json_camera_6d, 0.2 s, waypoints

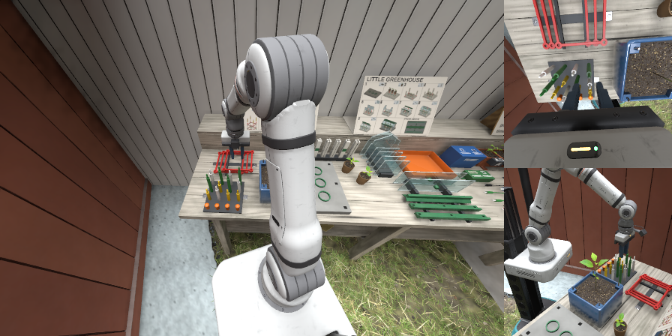R -65 -54 747, 0 68 73, 100 1 -1, 31. Base. Head -18 48. Camera 735, 0 -67 -74
{"arm": {"position": [-0.065, -0.054, 0.747], "rotation": [0.012, -0.731, 0.682, 1.000, 0.010, -0.007], "gripper": 0.031}, "base": [0.000, 0.000, 0.000], "head": [-0.313, 0.837]}

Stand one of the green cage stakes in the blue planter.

{"arm": {"position": [-0.063, -0.039, 0.767], "rotation": [0.037, -0.737, 0.675, 0.999, 0.028, -0.024], "gripper": 0.031}, "base": [0.000, 0.000, 0.000], "head": [-0.311, 0.837]}
